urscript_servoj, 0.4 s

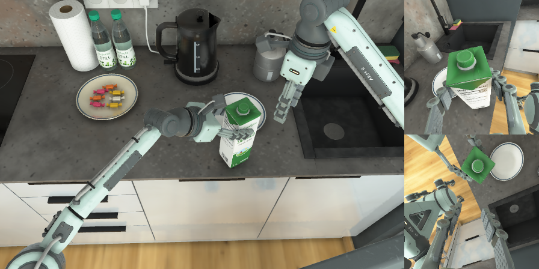R joints 149 -9 -131 37 -20 114 166, 507 37 319, 0 0 -100, 80 -60 0, 46. L joints -33 121 55 106 144 -47 -29, 558 126 196, 40 -73 -56, -88 -48 0, 66. Torso joints 239. Camera 79 239 847, 56 -3 -83, -3 -100 1
servoj([2.5946, -0.1490, -2.2798, 0.6490, -0.3451, 1.9957, 2.8981]) # right
rq_move(155) # right
servoj([-0.5799, 2.1078, 0.9557, 1.8537, 2.5047, -0.8146, -0.5100]) # left
rq_move(110) # left
set_torso([0.239])

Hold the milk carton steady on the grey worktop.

servoj([2.5392, -0.1978, -2.2810, 0.6134, -0.3538, 1.9588, 2.9089]) # right
servoj([-0.5584, 2.1367, 0.9372, 1.9525, 2.4692, -0.7168, -0.4242]) # left
rq_move(118) # left
